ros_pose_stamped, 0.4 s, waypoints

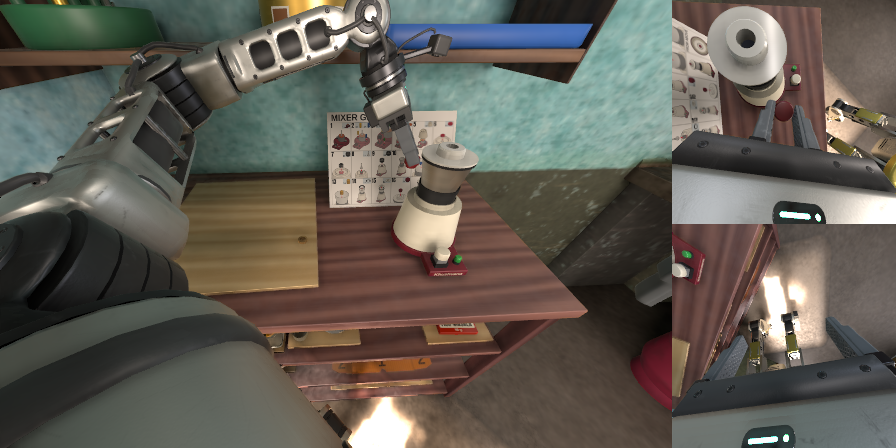R 377 -145 257, 0 0 -100, 0 -100 0, 110. L 489 212 258, 24 -44 -87, -87 -49 0, 25. Head 42 42. Camera 103 56 435, 56 50 -66, 66 -75 0
right_pose: {position: {x: 0.3767, y: -0.1451, z: 0.2569}, orientation: {x: -1.000, y: 0.001, z: 0.000, w: 0.000}}
right_gripper: {position: 0.1100}
left_pose: {position: {x: 0.4889, y: 0.2115, z: 0.2584}, orientation: {x: 0.835, y: -0.486, z: 0.223, w: 0.132}}
left_gripper: {position: 0.0250}
head: {pan: 0.725, tilt: 0.725}

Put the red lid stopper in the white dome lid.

right_pose: {position: {x: 0.3767, y: -0.1453, z: 0.2569}, orientation: {x: -1.000, y: 0.002, z: 0.000, w: 0.001}}
left_pose: {position: {x: 0.5633, y: 0.1824, z: 0.2962}, orientation: {x: 0.877, y: -0.405, z: 0.235, w: 0.108}}
left_gripper: {position: 0.0000}
head: {pan: 0.722, tilt: 0.725}
